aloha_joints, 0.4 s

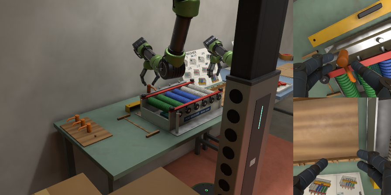R joints 21 -12 115 -37 -86 -114, 364 -399 164, 0 0 -100, 0 100 0, 53, tips 0 -35 145, 12 35 147, -12 35 147. L joints -14 11 92 35 -110 84, 498 68 179, 6 8 -100, -49 -86 -10, 32, tips 0 25 145, 12 -23 146, -12 -24 147. Torso joints 772. Base. Camera -658 1058 719, 71 -59 -39, -64 -76 0
[-0.243, 0.194, 1.613, 0.618, -1.912, 1.473, 0.25, 0.000, 0.025, 0.145, 0.012, -0.023, 0.146, -0.012, -0.024, 0.147, 0.364, -0.213, 2.000, -0.645, -1.505, -1.989, 0.42, 0.000, -0.035, 0.145, 0.012, 0.035, 0.147, -0.012, 0.035, 0.147, 0.772, 0.000, 0.000, 0.000]

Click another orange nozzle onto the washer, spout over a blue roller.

[-0.111, -0.059, 2.032, 0.525, -1.846, 1.033, 0.25, 0.000, 0.024, 0.145, 0.012, -0.023, 0.146, -0.012, -0.024, 0.147, 0.364, -0.213, 2.000, -0.645, -1.505, -1.988, 0.42, 0.000, -0.035, 0.145, 0.012, 0.035, 0.147, -0.012, 0.035, 0.147, 0.772, 0.000, 0.000, 0.000]
